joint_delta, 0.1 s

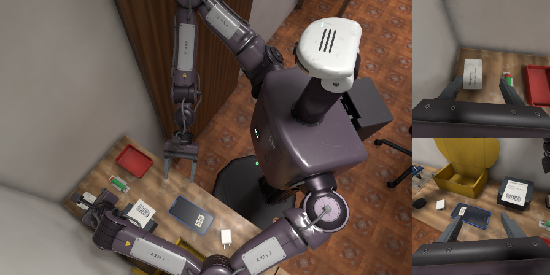R joints -50 136 30 135 4 -6 -85, 405 -2 156, 29 76 -58, 93 -36 0, 78. L joints 78 20 -74 63 -56 -8 -105, 702 5 116, 43 -46 -78, -74 -68 0, 75. Torso joints 735. Base. Camera 370 245 1024, -9 -39 -92, -97 23 0

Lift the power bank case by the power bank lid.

R500500500501500499499500 L480487488463534492495500 B500500500
